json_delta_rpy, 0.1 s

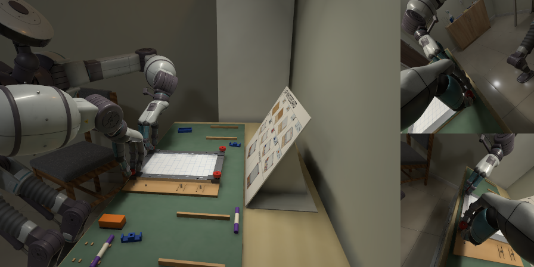R 573 -132 844, 0 2 -100, 21 98 2, 22, tips 22 37 153, 35 82 155, 9 78 154. L 566 82 845, 0 -2 -100, 21 98 -2, 21, tips 19 -38 153, 34 -79 155, 9 -79 154. Base. Camera 933 -871 1242, -16 93 -34, 99 16 -4

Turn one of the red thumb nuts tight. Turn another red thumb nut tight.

{"right": {"position": {"x": 2.1, "y": 3.8, "z": -0.1}, "grip": 0.17, "middle": {"middle_x": -0.6, "middle_y": 1.7, "middle_z": 0.2}}}
